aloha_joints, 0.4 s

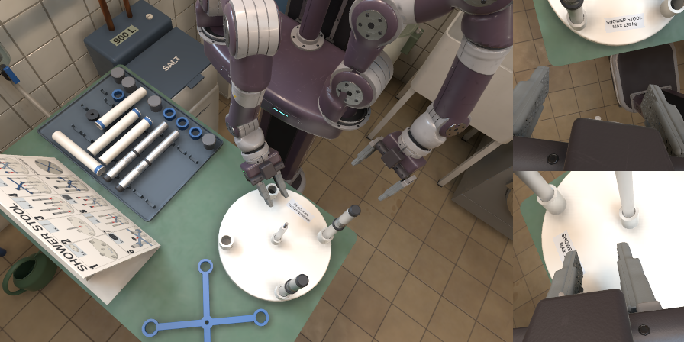R joints -49 40 33 112 -24 -53 6, 280 179 127, 19 72 -67, 93 -35 -12, 37. L joints 92 -9 37 137 43 32 -154, 138 342 239, 37 -15 -92, -37 -93 0, 94. Torso joints 823. Base. Camera 618 258 968, -39 -18 -90, -60 79 10
[1.601, -0.153, 0.645, 2.388, 0.758, 0.567, -2.685, 1.00, -0.861, 0.701, 0.579, 1.959, -0.418, -0.923, 0.103, 0.39, 0.823, 0.000, 0.000, 0.000]

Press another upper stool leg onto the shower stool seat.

[1.600, -0.153, 0.645, 2.389, 0.759, 0.566, -2.684, 1.00, -0.694, 0.625, 0.547, 2.065, -0.394, -0.632, 0.134, 0.39, 0.823, 0.000, 0.000, 0.000]
